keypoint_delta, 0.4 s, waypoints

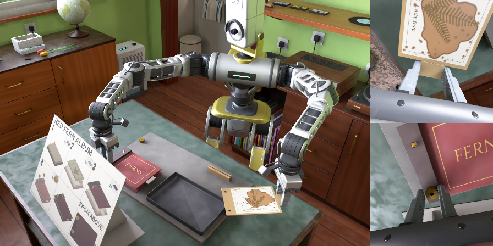R -285 813 970, 0 100 0, 71 0 -70, 25. L 314 792 757, 0 100 0, -6 0 100, 39. Base. Camera 1718, 0 56 83, 100 -1 0

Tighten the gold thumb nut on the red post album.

R500500500505500492495500508 L500500500501500492500500508 B500500500
